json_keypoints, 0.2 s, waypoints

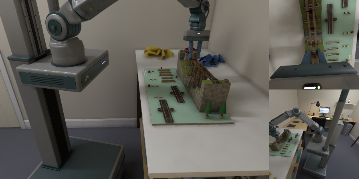R 626 199 150, 4 -14 -99, -97 -26 -1, 25. Base. Camera 548 -745 440, -21 86 -47, 97 23 0
{"arm": {"points": [621.1, 215.6, 268.4, 648.1, 204.4, 149.9, 604.7, 192.7, 149.6]}, "base": [0.0, 0.0, 0.000]}

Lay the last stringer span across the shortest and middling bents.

{"arm": {"points": [619.7, 218.9, 267.4, 645.3, 202.3, 149.7, 607.6, 192.1, 149.4]}, "base": [0.1, 0.0, 0.000]}
